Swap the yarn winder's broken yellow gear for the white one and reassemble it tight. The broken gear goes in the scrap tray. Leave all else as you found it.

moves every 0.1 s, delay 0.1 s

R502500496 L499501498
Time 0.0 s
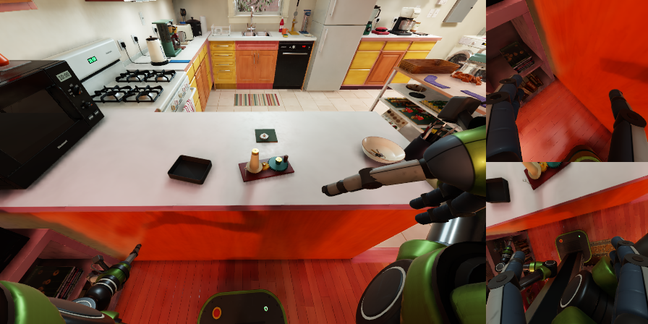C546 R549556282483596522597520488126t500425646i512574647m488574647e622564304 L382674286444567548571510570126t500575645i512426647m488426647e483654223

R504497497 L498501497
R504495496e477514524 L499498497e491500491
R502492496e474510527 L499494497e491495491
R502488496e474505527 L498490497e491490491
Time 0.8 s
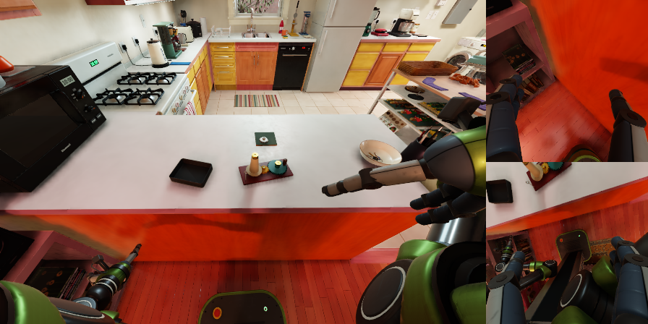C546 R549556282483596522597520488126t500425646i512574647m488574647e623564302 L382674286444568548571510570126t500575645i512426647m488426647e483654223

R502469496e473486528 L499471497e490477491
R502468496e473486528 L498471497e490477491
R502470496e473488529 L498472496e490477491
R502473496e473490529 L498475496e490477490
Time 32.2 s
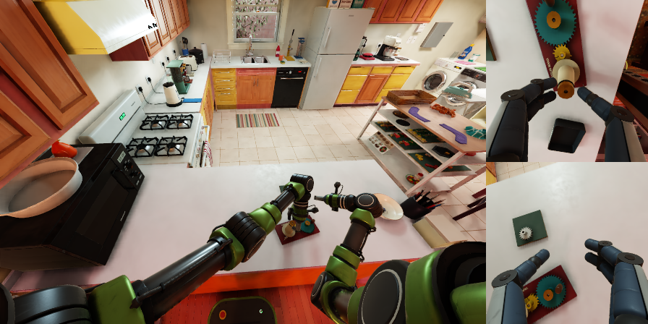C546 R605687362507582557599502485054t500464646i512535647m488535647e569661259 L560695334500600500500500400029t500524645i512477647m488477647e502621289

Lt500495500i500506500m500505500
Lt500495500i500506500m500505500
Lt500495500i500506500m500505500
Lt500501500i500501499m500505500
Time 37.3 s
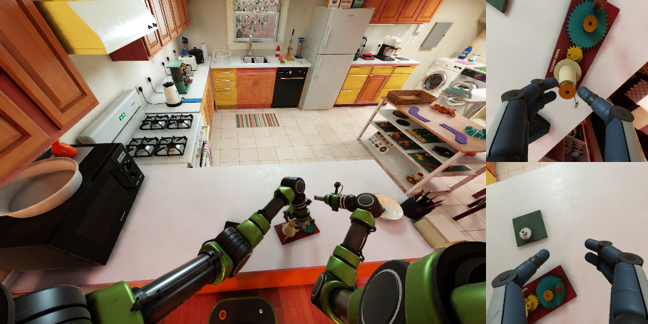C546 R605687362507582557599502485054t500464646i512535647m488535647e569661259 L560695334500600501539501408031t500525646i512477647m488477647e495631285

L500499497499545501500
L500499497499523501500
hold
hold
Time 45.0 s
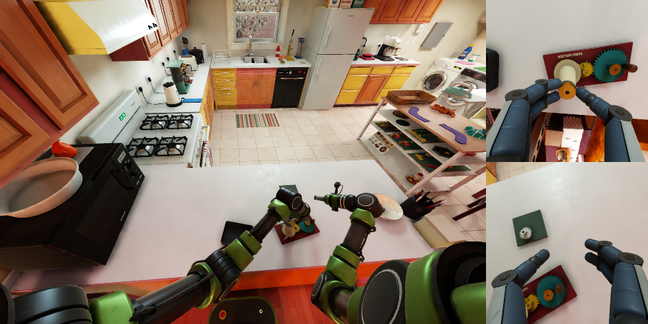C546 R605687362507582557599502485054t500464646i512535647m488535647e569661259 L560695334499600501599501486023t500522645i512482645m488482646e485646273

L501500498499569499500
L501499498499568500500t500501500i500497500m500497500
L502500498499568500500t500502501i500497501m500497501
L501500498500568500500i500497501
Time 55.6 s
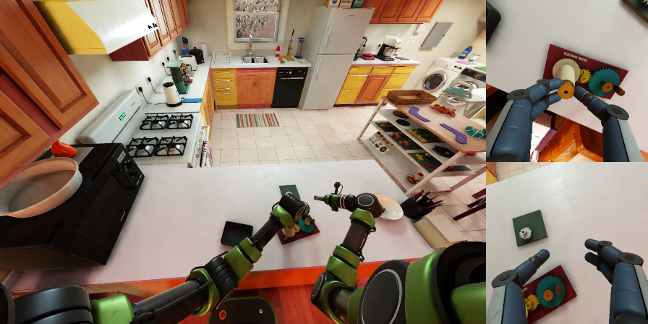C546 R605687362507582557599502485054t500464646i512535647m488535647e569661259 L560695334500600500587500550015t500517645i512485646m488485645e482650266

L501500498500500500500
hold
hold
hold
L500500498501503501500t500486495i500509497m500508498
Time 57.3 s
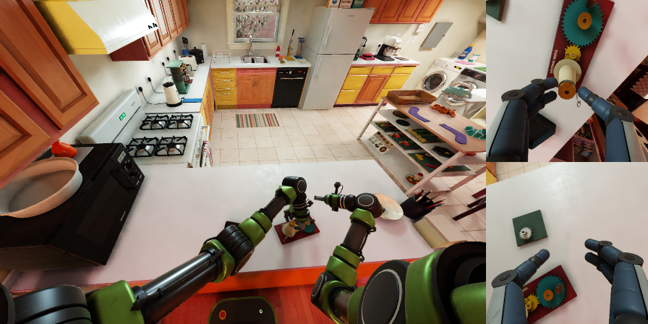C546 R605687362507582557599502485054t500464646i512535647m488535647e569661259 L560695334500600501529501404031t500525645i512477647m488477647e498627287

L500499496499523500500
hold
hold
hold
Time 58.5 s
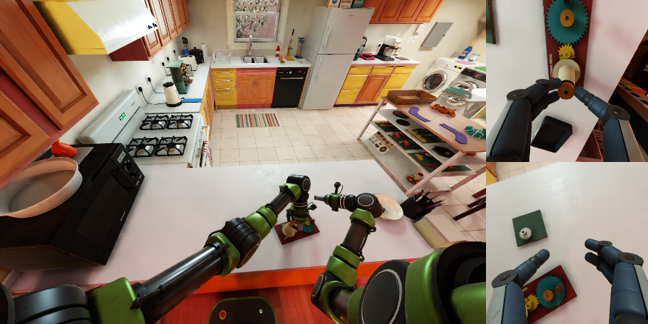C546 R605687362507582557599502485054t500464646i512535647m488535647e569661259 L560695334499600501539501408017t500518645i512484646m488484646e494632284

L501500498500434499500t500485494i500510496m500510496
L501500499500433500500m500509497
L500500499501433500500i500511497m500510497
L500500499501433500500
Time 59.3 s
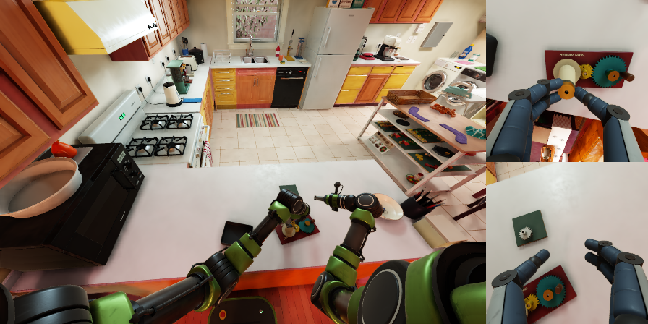C546 R605687362507582557599502485054t500464646i512535647m488535647e569661259 L560695334500600499592500539015t500518644i512486646m488486646e482650267

L501500498501493500500
hold
hold
L501500498501502501500t500489496i500507498m500507498
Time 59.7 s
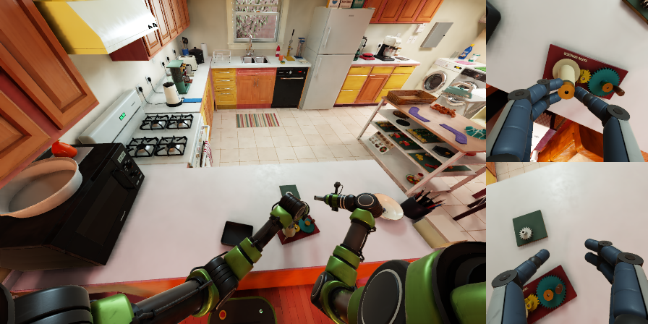C546 R605687362507582557599502485054t500464646i512535647m488535647e569661259 L560695334501600500587499550015t500518644i512486646m488485646e482650266

L501500498500508501500t500496499i500503499m500502499
L501501498500527501500t500501500i500499500m500499500
L500501498500547501500t500502500i500498500m500498500
L501501498500561501500t500503500i500497500m500497500
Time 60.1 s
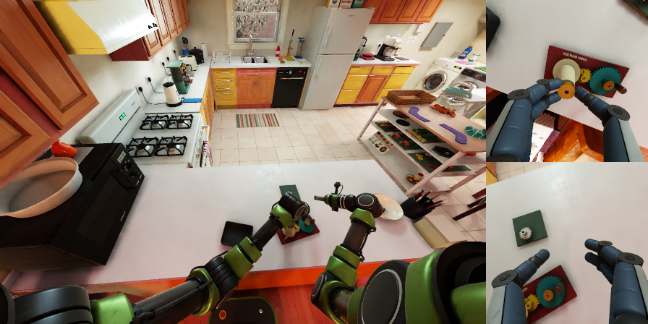C546 R605687362507582557599502485054t500464646i512535647m488535647e569661259 L560695334500600500594500534018t500520645i512484646m488485646e483649268

L501500498500567500500t500503500i500496500m500495500
L502500499500568500500
L502500499500568499500i500497500m500497500
L502500499499568500500i500496500m500496500
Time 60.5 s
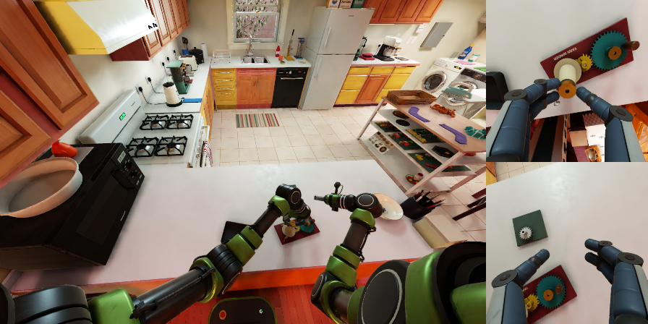C546 R605687362507582557599502485054t500464646i512535647m488535647e569661259 L560695334499600501590501457025t500523645i512481646m488480646e488642278

L501500498499568500500t500501500
L501500498499568500500
L500500497499564500500i500498500
L500499497499545500500
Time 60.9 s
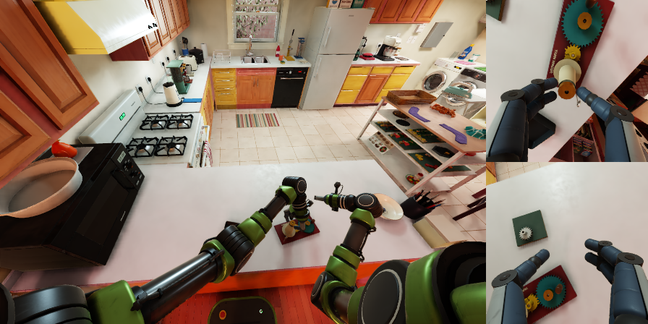C546 R605687362507582557599502485054t500464646i512535647m488535647e569661259 L560695334500600501530501404030t500524645i512477646m488477646e498627287

L500499497499524500500
Lt500501501
hold
L500500498
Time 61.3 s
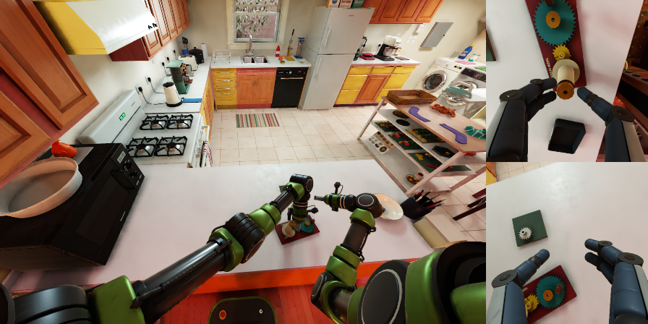C546 R605687362507582557599502485054t500464646i512535647m488535647e569661259 L559695334500600500499500400031t500525645i512476646m488477646e501622289

L501500498501499501500t500496500i500503501m500503501
L501500498501498501500t500494500i500504501m500504501
L501500498501497501500i500504500m500504500
L501501498500494500500t500495500i500506500m500506500
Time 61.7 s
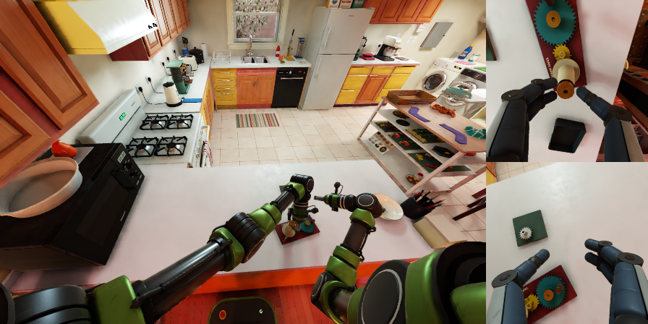C546 R605687362507582557599502485054t500464646i512535647m488535647e569661259 L560695334500600500501500400025t500521646i512479647m488479647e502622289

L500501498500489500500t500497499i500503499m500503499
L500501499500471500500t500492497i500507498m500507498
L501501499501453500500t500487494i500509496m500510496
L501500499500439500500t500486494i500509497m500511496
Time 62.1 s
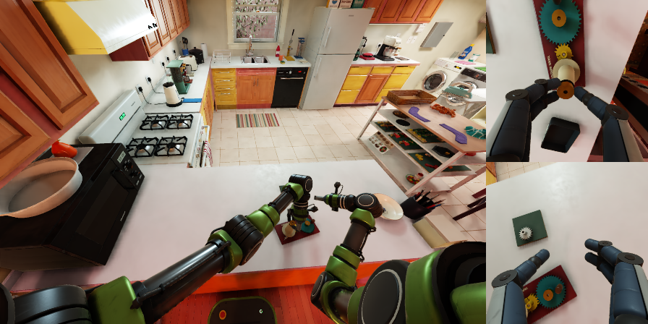C546 R605687362507582557599502485054t500464646i512535647m488535647e569661259 L560695334499600500522501402017t500518645i512483646m488483646e497629286

L501500499500435499500t500485494i500510497m500511496
L500500499500434499500t500485494m500511496
L500500499501433499500i500510496
L500500499501433500500
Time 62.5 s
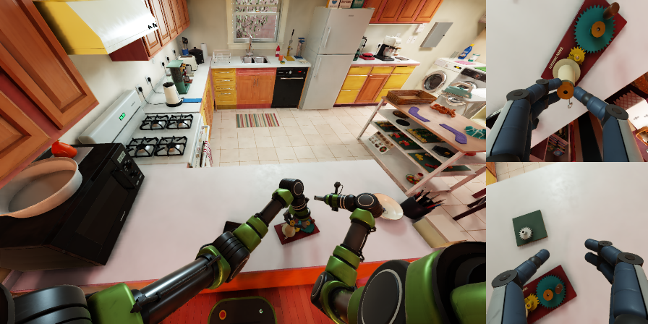C546 R605687362507582557599502485054t500464646i512535647m488535647e569661259 L560695334499600500584501445015t500517645i512484646m488484646e487642277

L500500499501433500500
L500500499501434499500
L500500499501437499500
L500500499501456499500
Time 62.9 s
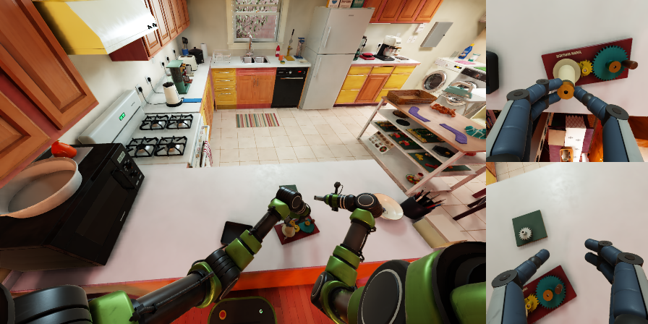C546 R605687362507582557599502485054t500464646i512535647m488535647e569661259 L560695334499600500597501522015t500517645i512485645m488485646e482649268

L500500498501477500500
L500500498
hold
hold
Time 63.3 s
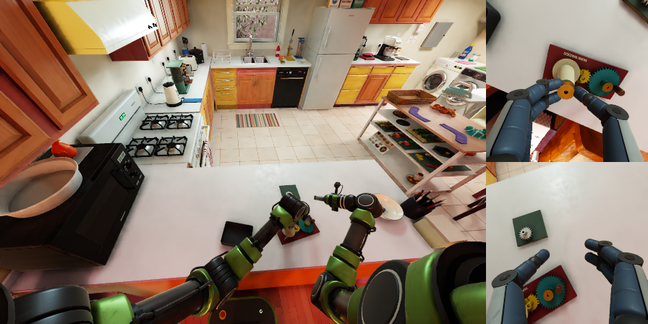C546 R605687362507582557599502485054t500464646i512535647m488535647e569661259 L560695334501600500587499550015t500517645i512485645m488485646e482650266

L501500498500500500500
hold
hold
hold
L500500498500502501500t500487494i500508497m500508497
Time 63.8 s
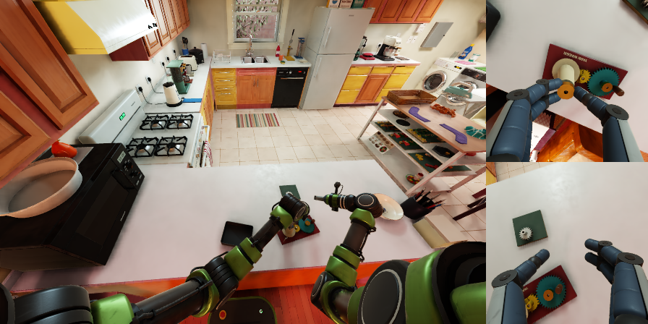C546 R605687362507582557599502485054t500464646i512535647m488535647e569661259 L560695334501600500586499550015t500517645i512485645m488485646e482650266

L500500498501508501500t500494498i500503499m500503499
L500500498501527502500t500501500i500499500m500499500
L500500498501547502500t500502500i500498500m500498500
L500500498500562501500t500502500i500497500m500497500
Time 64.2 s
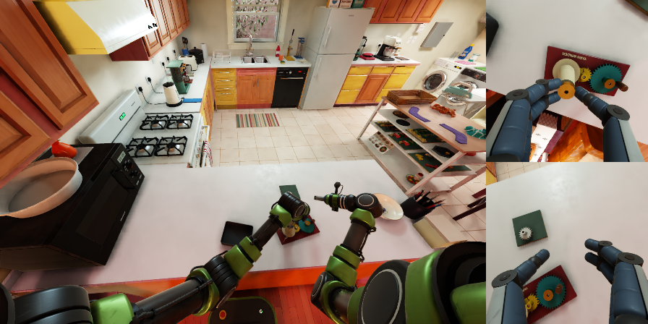C546 R605687362507582557599502485054t500464646i512535647m488535647e569661259 L560695334499600501596501527019t500520645i512483646m488484646e483649268

L501501498500568500500t500502500i500496500m500496500
L501501498499569500500t500502499i500496500m500496500
L502500499499568500500
L502499499499568500500t500502500i500498500m500497500
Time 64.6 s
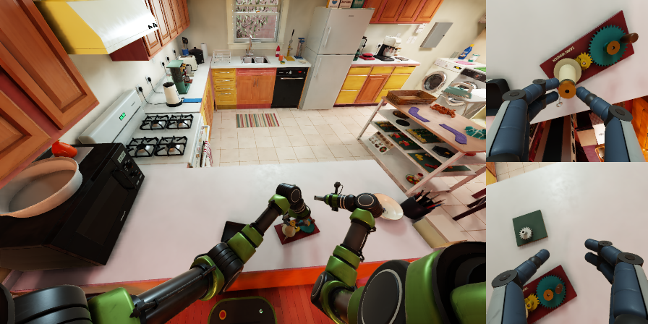C546 R605687362507582557599502485054t500464646i512535647m488535647e569661259 L560695334499600501585501448026t500523645i512479646m488480646e488641278

L502500499499568500500i500498501m500498501
L501500498499568500500i500498501m500498501
L500499497499564500500t500501501
L500499496499545500500i500499500m500499500
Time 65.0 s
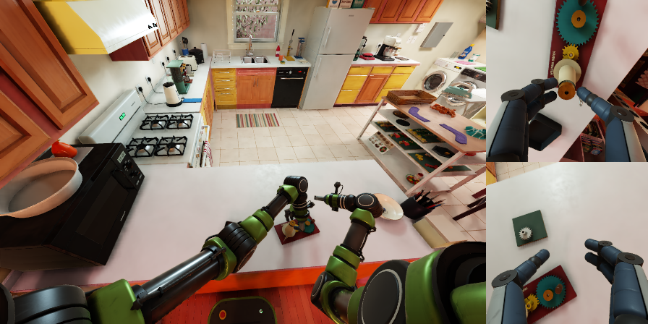C546 R605687362507582557599502485054t500464646i512535647m488535647e569661259 L560695334500600501520501402030t500524645i512477647m488477647e498627287

L500499496499523500500
Li500499500
hold
hold
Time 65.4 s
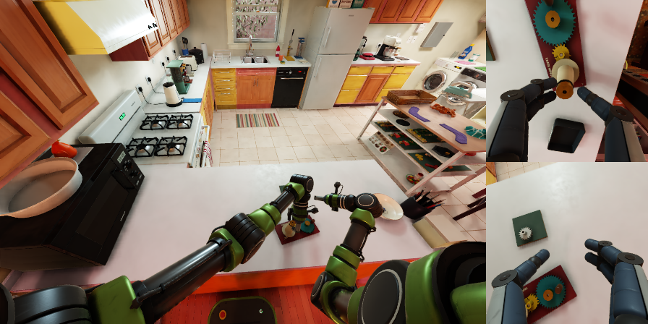C546 R605687362507582557599502485054t500464646i512535647m488535647e569661259 L560695333500600500500500400031t500525646i512477646m488477646e501622289

hold
hold
hold
L501501499t500494500i500505500m500505500
L501501500501498500500
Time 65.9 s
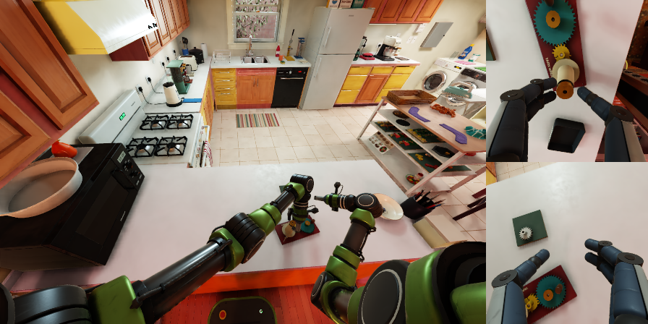C546 R605687362507582557599502485054t500464646i512535647m488535647e569661259 L560695334500600500500500400029t500523646i512477646m488477646e502622289

L501501500501495500500t500494500i500505500m500505500
L501500499500488500500t500496500i500505500m500505500
L501501500500471500500t500496498i500502499m500502499
L501501500501453500500t500491496i500505498m500506498
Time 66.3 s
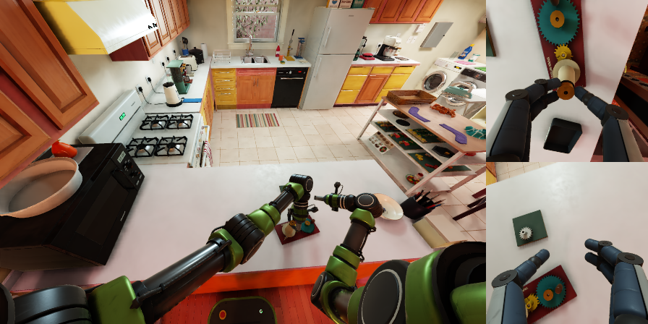C546 R605687362507582557599502485054t500464646i512535647m488535647e569661259 L560695334500600500515500401019t500519646i512483646m488482647e500625288

L500501499501440500500t500486494i500508497m500509496
L501500499500435500500t500484494i500508497m500510497
L501500500500433499500t500485494i500508497m500510497
L501499500500433499500t500484494i500510497m500511497
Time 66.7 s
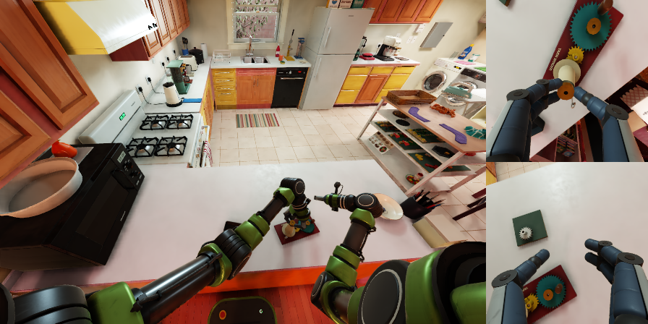C546 R605687362507582557599502485054t500464646i512535647m488535647e569661259 L560695334499600500578501437015t500517645i512485645m488484646e490639280

L500499500501433499500m500511496
L500499500501433499500
L501498499501433499500m500510496
L501498499501437499500
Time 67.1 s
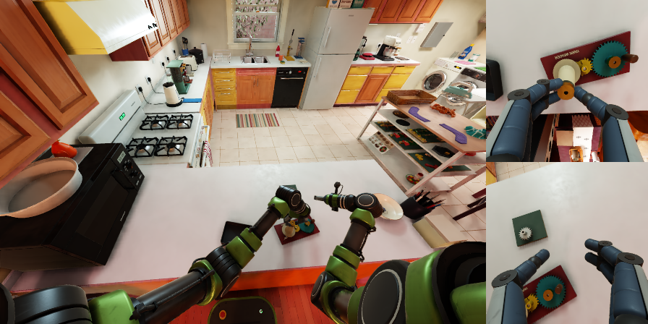C546 R605687362507582557599502485054t500464646i512535647m488535647e569661259 L560695334499600500599501513015t500517645i512486646m488484646e483648270

L501498499501456499500
Lt500486494i500508497m500508497
L501498499501493500500
Lt500487495
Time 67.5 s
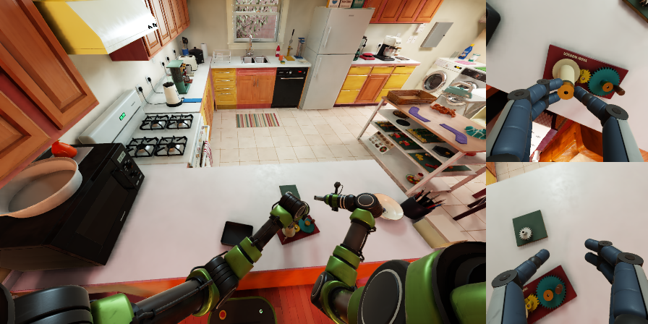C546 R605687362507582557599502485054t500464646i512535647m488535647e569661259 L560695334501600500587499549015t500517645i512485646m488484646e482650266

Li500507497
Lt500490497i500506498m500506498
L501500499501502501500t500497499i500502499m500502499
L501501499500507501500t500501500i500499500m500499500
L501501498500526501500t500502500i500498500m500498500
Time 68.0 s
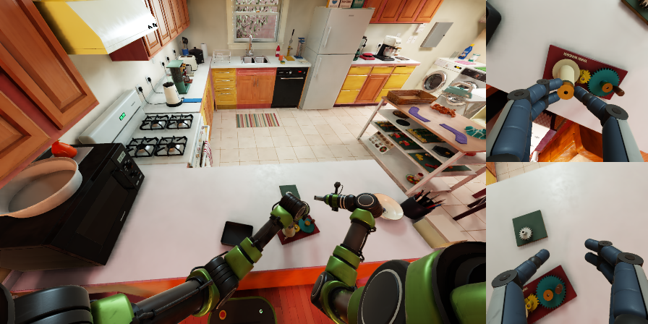C546 R605687362507582557599502485054t500464646i512535647m488535647e569661259 L560695335500600501587500549017t500518645i512484646m488483646e483650267

L501501498500547501500t500503500i500497500m500497500
L501501498500562500500t500504500i500496500m500496500
L502501498499567500500t500504499i500495500m500496500
L501501499499568500500i500495500m500497500
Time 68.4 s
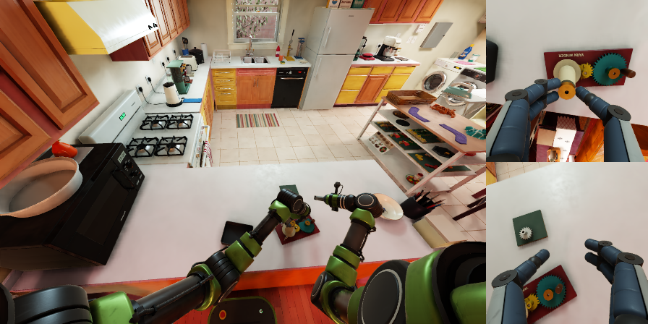C546 R605687362507582557599502485054t500464646i512535647m488535647e569661259 L560695334499600501600501496025t500522646i512481646m488480646e485646273

L502500499500568500500t500502500m500498500
L501500499499568499500
L502500498499568500500m500499500
L501500498499568500500
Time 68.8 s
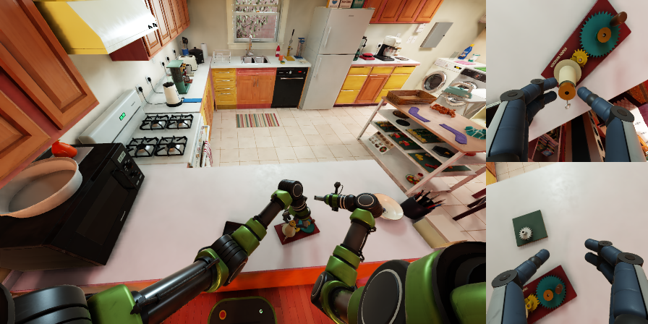C546 R605687362507582557599502485054t500464646i512535647m488535647e569661259 L560695334500600501565501424031t500525645i512477646m488477646e493634283

L501499497499564500500
L500499496499545500500
hold
L499500497500507501500
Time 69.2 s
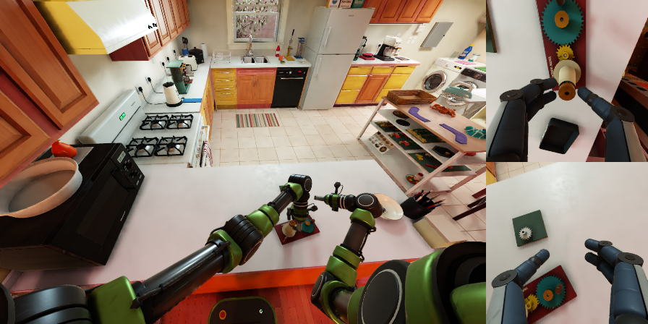C546 R605687362507582557599502485054t500464646i512535647m488535647e569661259 L560695334500600500503500400031t500525645i512477646m488477646e501622289

hold
hold
hold
L501501498500499500500t500496500i500503500m500504500
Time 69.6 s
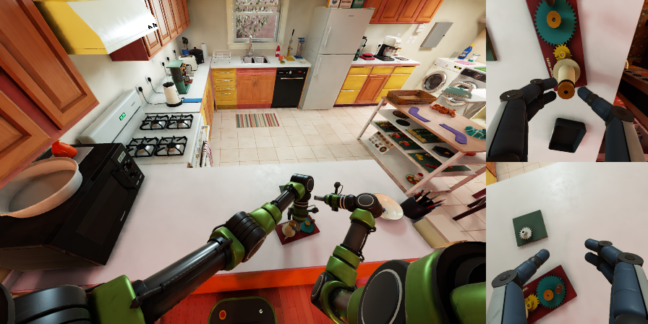C546 R605687362507582557599502485054t500464646i512535647m488535647e569661259 L560695334500600500500500400031t500525645i512477646m488477646e502621289

L501501498500498500500t500495500i500504500
L501500498500494500500t500495500m500504500
L500500498501488500500t500495500i500504500m500504500
L500500499501471500500i500504500m500504500
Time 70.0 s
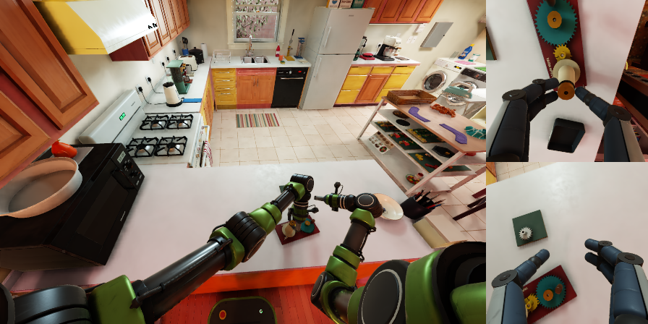C546 R605687362507582557599502485054t500464646i512535647m488535647e569661259 L560695334500600500504500400023t500520645i512480646m488481646e501623289

L501501500501453500500t500499500i500501500m500501500
L501501500500440499500t500495498i500502499m500502499
L501501499500435499500t500488495i500506498m500507497
L501500498500434499500t500483492i500510496m500512495
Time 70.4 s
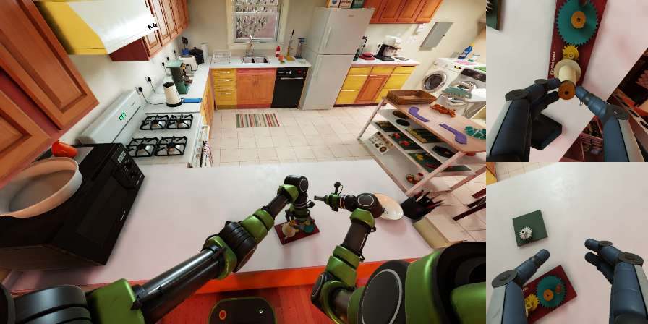C546 R605687362507582557599502485054t500464646i512535647m488535647e569661259 L560695334499600501556501417019t500519645i512483646m488483646e492636282

L501500499500433500500t500484493m500510496
L501499500500433500500i500510497m500510497
L501499500501434499500
L500498499501434499500t500485494
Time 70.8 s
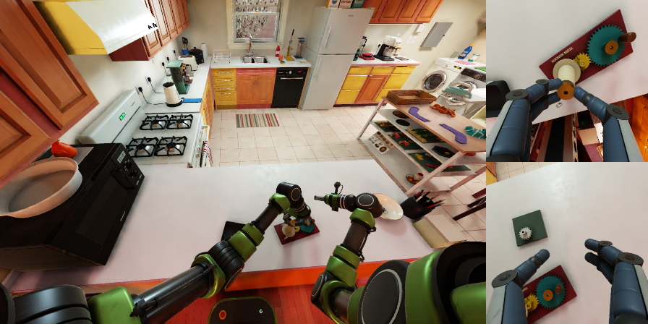C546 R605687362507582557599502485054t500464646i512535647m488535647e569661259 L560695334499600500599501483015t500517644i512485645m488485645e484646272

L500498499501437499500
L501498499501456499500
L501498499501477500500
L501499499
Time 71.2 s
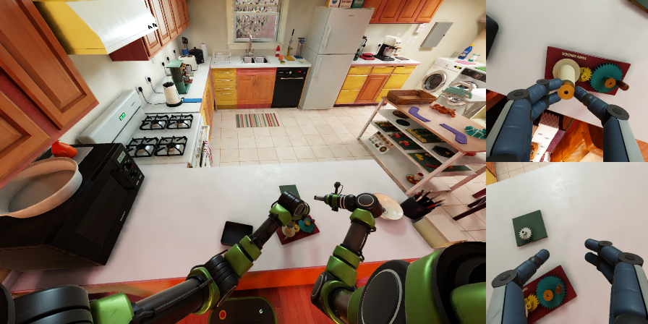C546 R605687362507582557599502485054t500464646i512535647m488535647e569661259 L560695334501600500588500547015t500517644i512485646m488485646e482650266

hold
hold
L501500499501502500500t500488495i500507497m500507497
L501500499500508500500t500496499i500502499m500502499
